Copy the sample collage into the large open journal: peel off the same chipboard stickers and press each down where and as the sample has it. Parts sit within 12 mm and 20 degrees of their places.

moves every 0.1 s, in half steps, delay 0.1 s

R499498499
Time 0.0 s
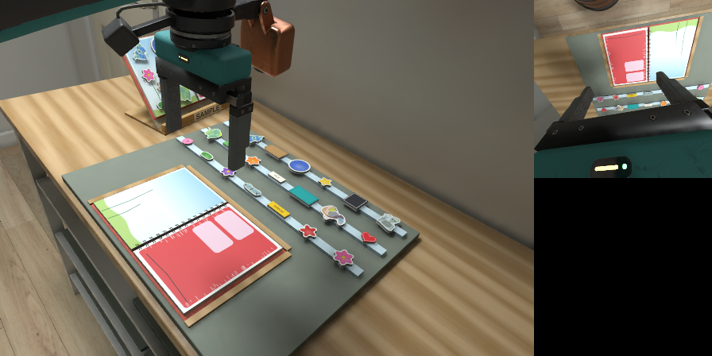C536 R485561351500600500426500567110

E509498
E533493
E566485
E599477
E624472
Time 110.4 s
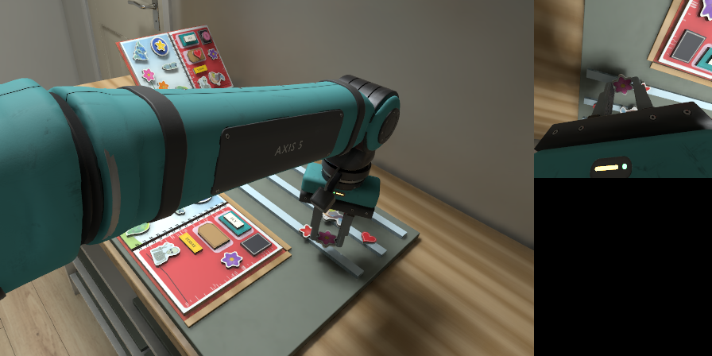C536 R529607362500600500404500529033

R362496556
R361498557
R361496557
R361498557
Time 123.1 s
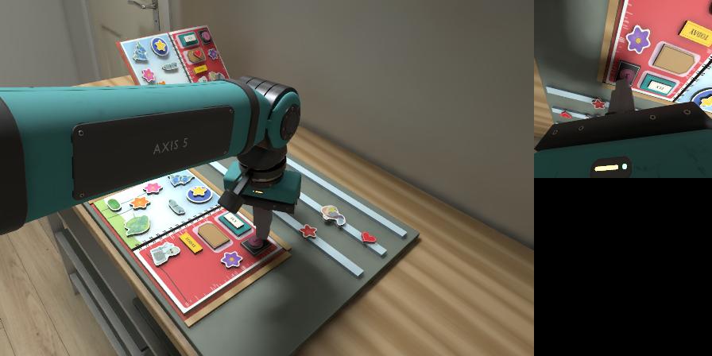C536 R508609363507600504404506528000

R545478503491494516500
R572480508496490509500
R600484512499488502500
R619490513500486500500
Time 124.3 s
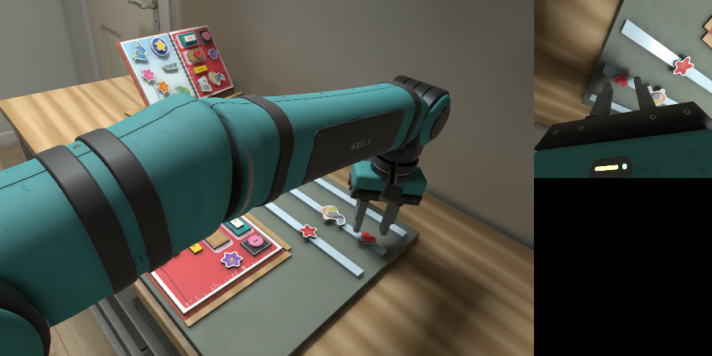C536 R557611369500600500400500507038

hold
hold
hold
R498516498502498500500
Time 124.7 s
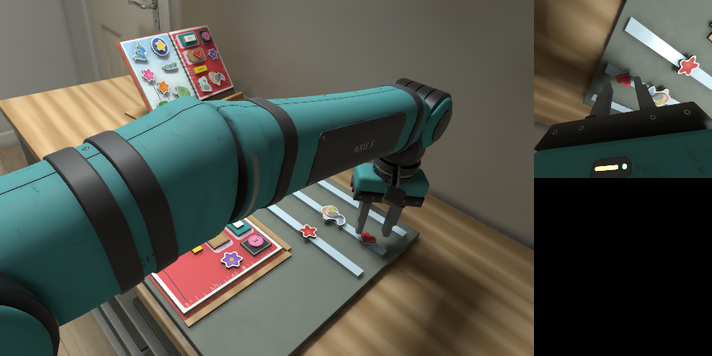C536 R557611369500600500400500508038

R496532498
R496528498
R498512498500500500462
R498500498
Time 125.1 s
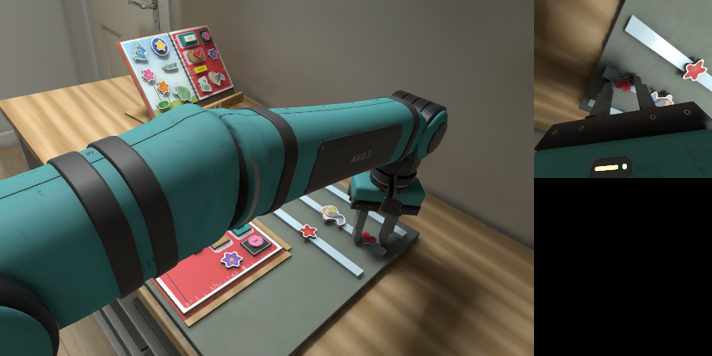C536 R557616369500600500400500507034

hold
hold
R498496500
R498488500
R496478498
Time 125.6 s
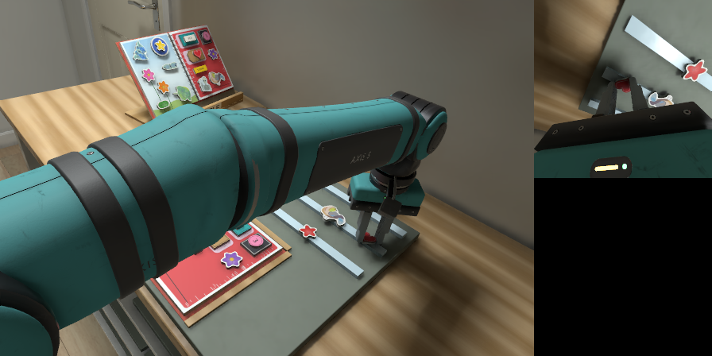C536 R557615369500600500400500507024

R488466497
R474460496
R446456495
R416458495
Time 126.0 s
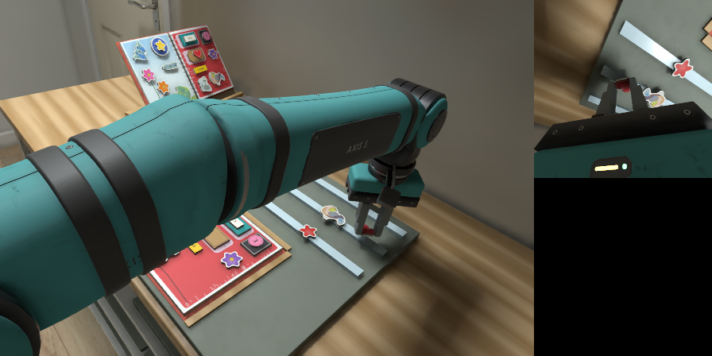C536 R552609369500600500400500507024

R383470491
R363484490
R353494489
R351496491
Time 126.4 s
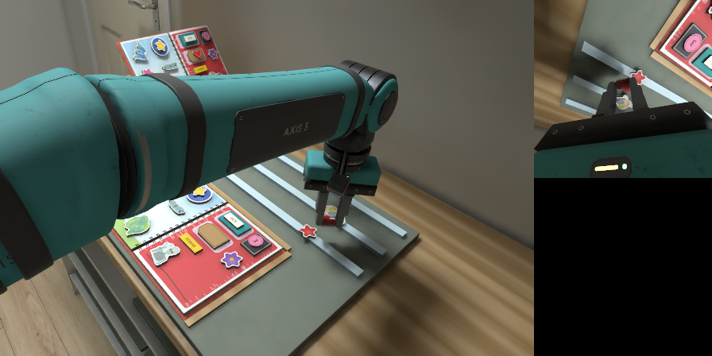C536 R529606367501600500400501507024

R351498489
R353500489
R359506489
R371512490
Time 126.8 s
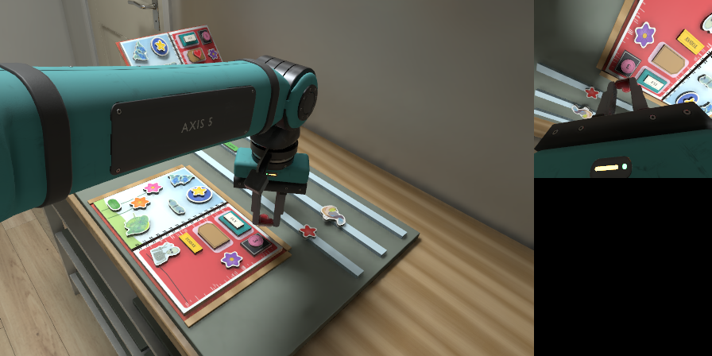C536 R502606366501600500400501507024

R399516492
R432516494
R466512496
R486504499
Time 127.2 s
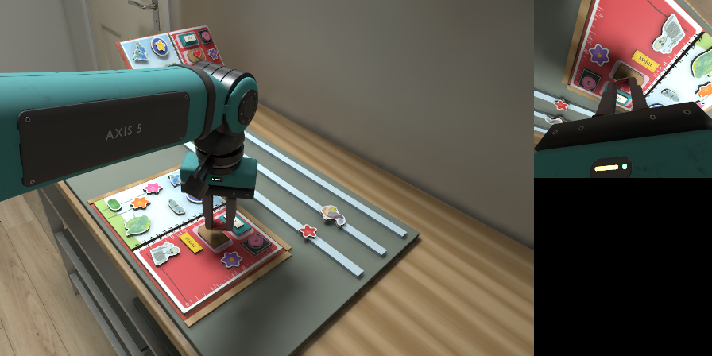C536 R488609365500600500400500507024

hold
hold
hold
R502510498
R502522498500502500500
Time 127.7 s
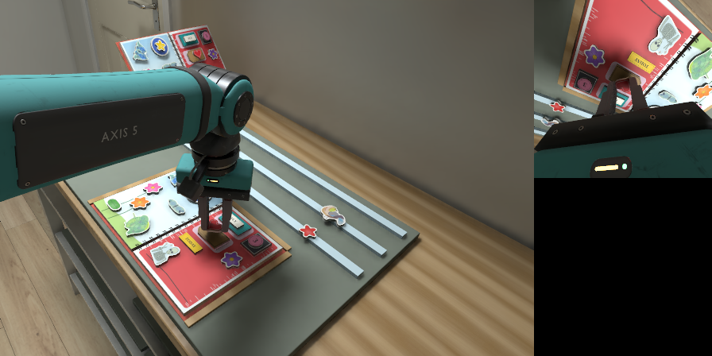C536 R487610365500600500400500507024

R502522500
R500512498500502500510
R500504498500500498507
hold
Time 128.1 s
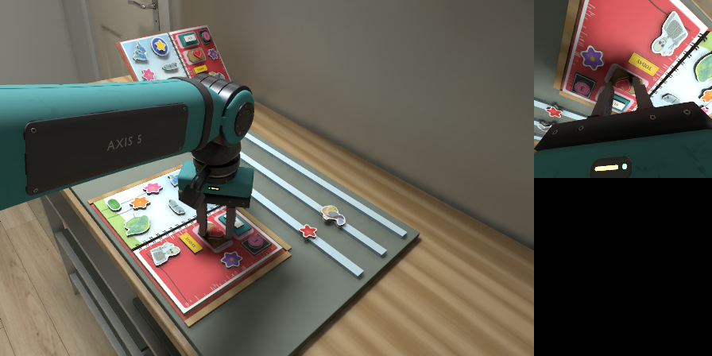C536 R487613365500600500400500508031

R500486498
R500474500502500500500
R507474508508500493500
R513486513513500485469
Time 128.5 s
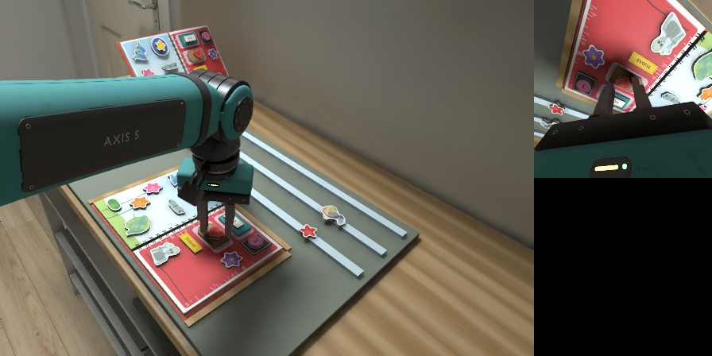C536 R488611365501600501400501508031

R513500511511500485500
R506506504
R502508500
R500506500
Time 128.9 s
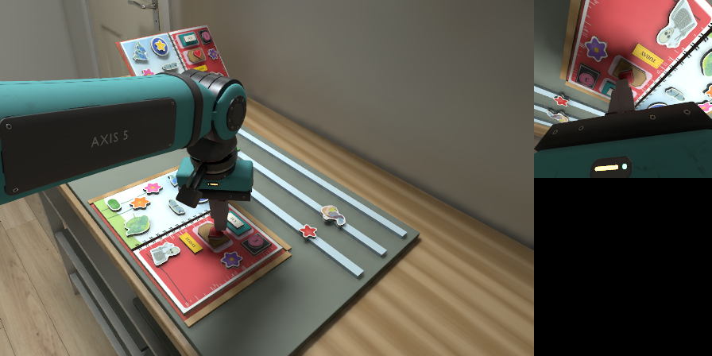C536 R489611367508599506401507508000

R500504498
R500504498
R500504498
R500506498
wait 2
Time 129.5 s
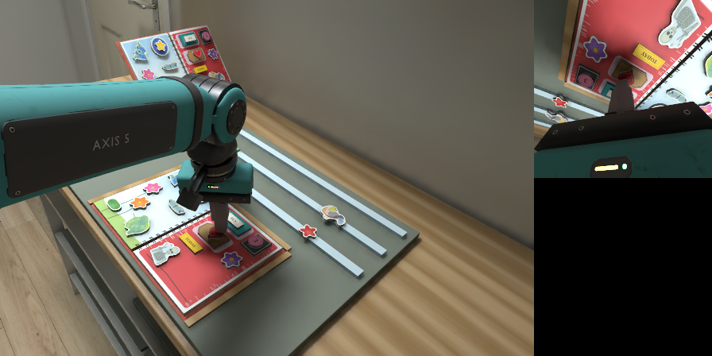C536 R490612367508599506401507508000

R500488498
R500472498500500502500
R506466498494498508500
R518470503488494514540
R548480513488486514540
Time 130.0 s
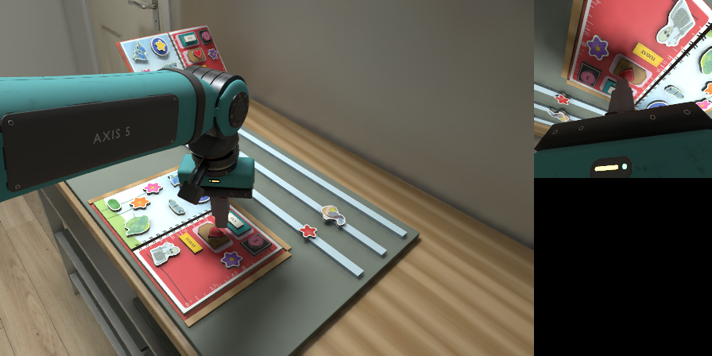C536 R490608367505600504400505507000

R578480522494480508540
R607484530498472502531
R626490537500468500500
R638496541500464498500
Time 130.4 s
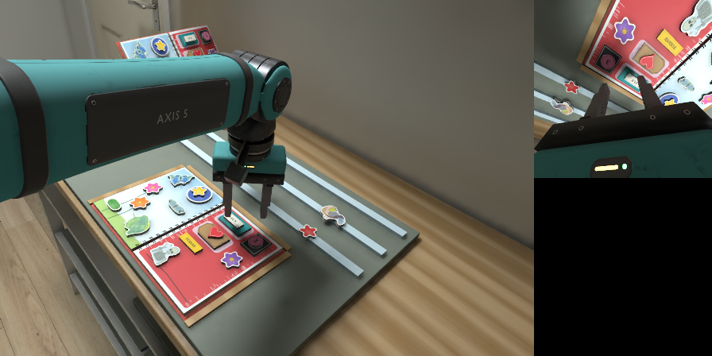C536 R505605372500600500400500493052

R638500541500464498500
R632510538500466498500
R621520536500468500500
R594528527500476500500
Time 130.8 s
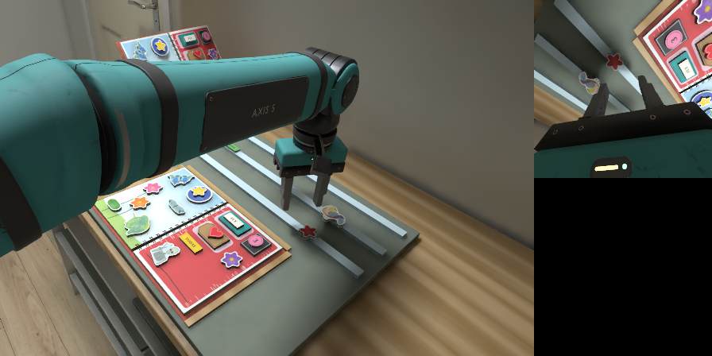C536 R530606380500600500404500470052

R566528518500482500500
R531518508
hold
hold
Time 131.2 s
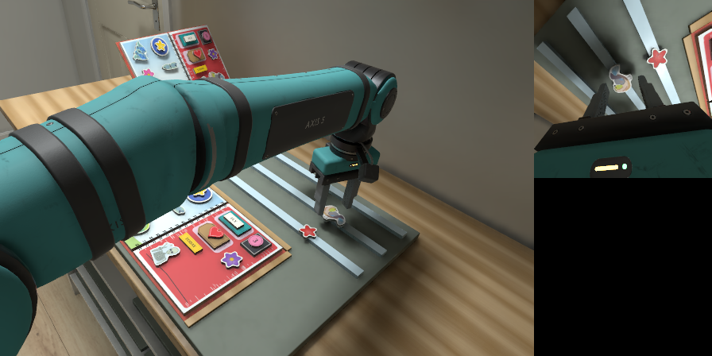C536 R542611383499600500408500460052

hold
hold
R498516499
R498530499499500497500
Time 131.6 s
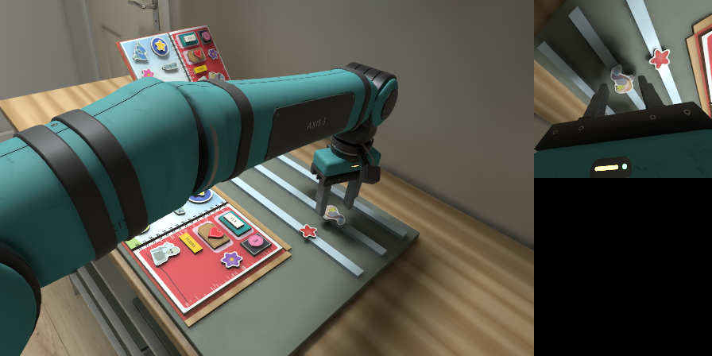C536 R542611383500600500408500461052

R498528499
R499512497
hold
hold
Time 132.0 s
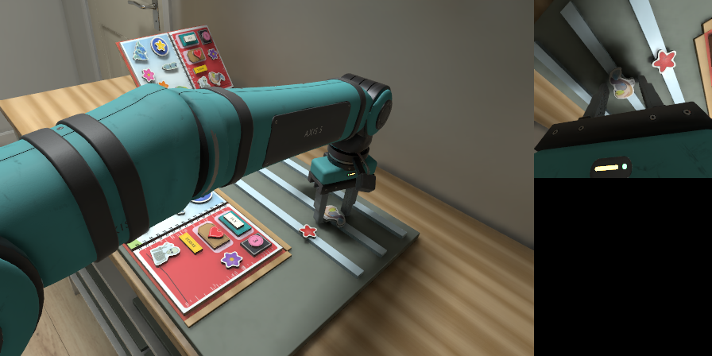C536 R542616383501600500408501461052

R498498499500502500460
R498498499500502500460
R498498499500500500460
hold
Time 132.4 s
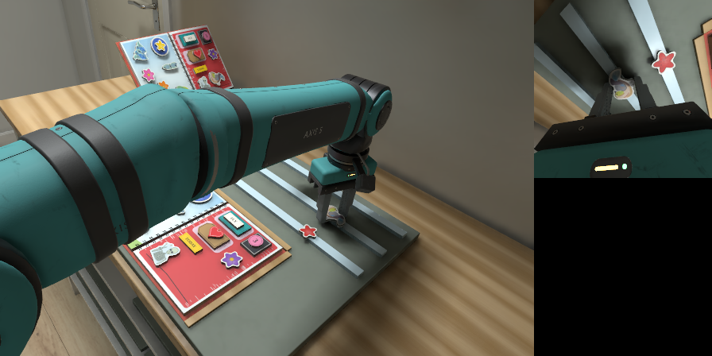C536 R542616383501600500408500461039

R498496499
R498488499
R497478497
R492466493
R480460485
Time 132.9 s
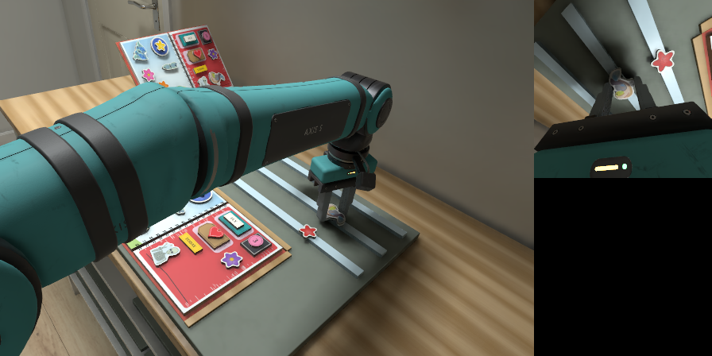C536 R541614383501600500408500461038

R457462474
R434468460
R411478444
R395490435
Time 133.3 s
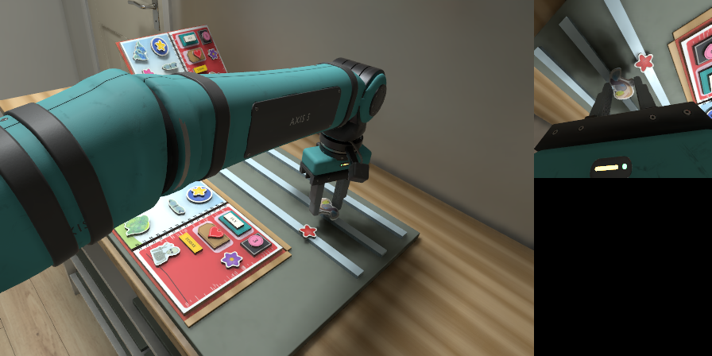C536 R535608379501600500408501461038

R385496431
R384498429
R384498429
R386498430
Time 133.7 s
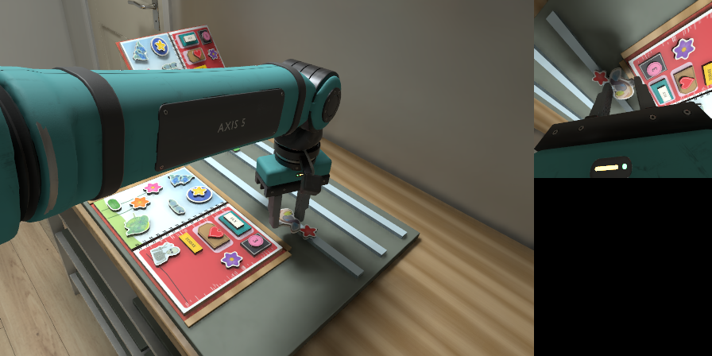C536 R515607367501600500408501461038

R386498430
R386500430
R392506432
R400512438
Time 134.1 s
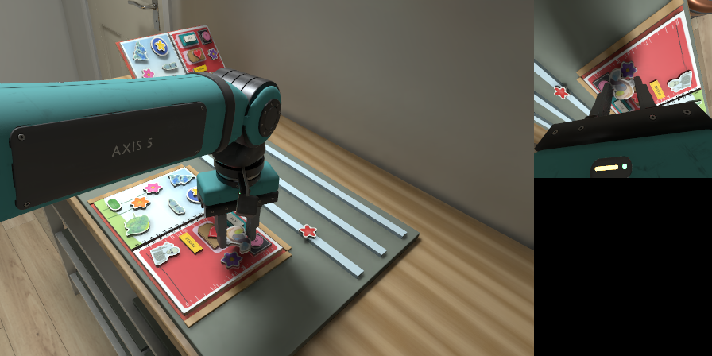C536 R491608353501600500408501461038

R425516452
R447516465
R473510482
R488504493
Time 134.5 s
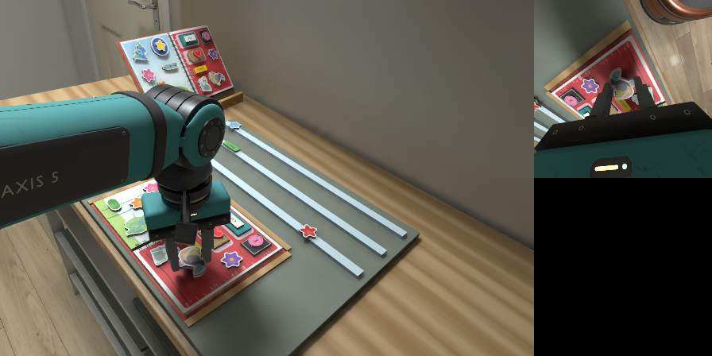C536 R479610345501600500408501461038

hold
R499498497
hold
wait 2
R501510498502500501500
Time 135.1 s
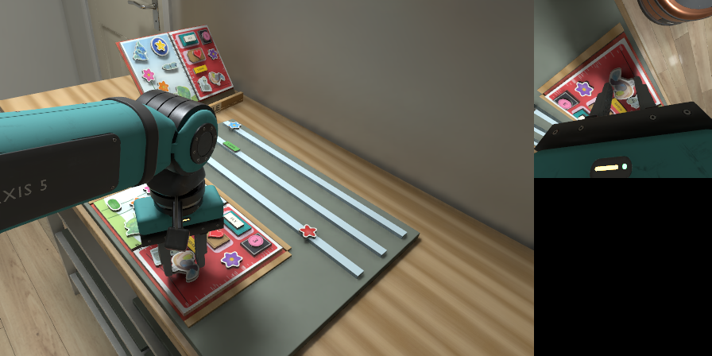C536 R477611344501600500408500461038

R501522498
R501522498
R499512497502500501510
R499502497502500501507
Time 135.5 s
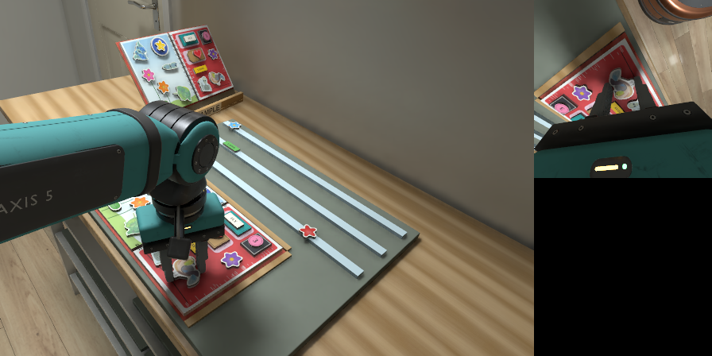C536 R478615344500600500408500461048

hold
R498486499
R499474502
R506476511509500495500
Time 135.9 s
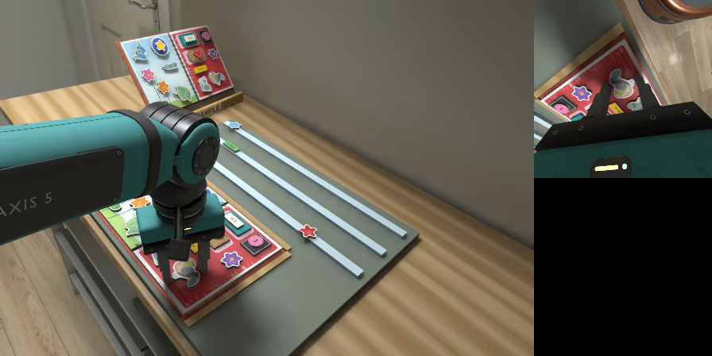C536 R477614344500600501408500461045

R513486521518500493460
R511498518517500492460
R504500509509500496476
R501504503
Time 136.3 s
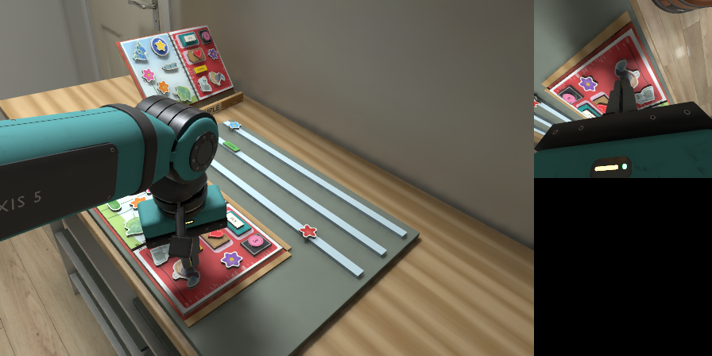C536 R479612347503600509408507461001

R500504500
R499504497
R499504497
R499504497
